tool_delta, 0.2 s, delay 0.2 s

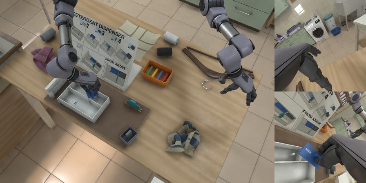R -217 1025 603, 11 95 -29, 89 4 45, 7, tips 15 34 124, 21 56 125, 5 56 125, -12 43 56, -28 40 50. L 432 955 528, -3 100 -5, -91 -1 42, 96, tips 15 12 123, 26 -105 124, 5 -106 125, -16 -106 122, -40 -102 103. Base. Camera 1179, 0 86 50, 100 0 0

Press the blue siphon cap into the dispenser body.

R532493493489503467493t501515496i499493498m500492497r500499500l500500500 L500500500 B500500500
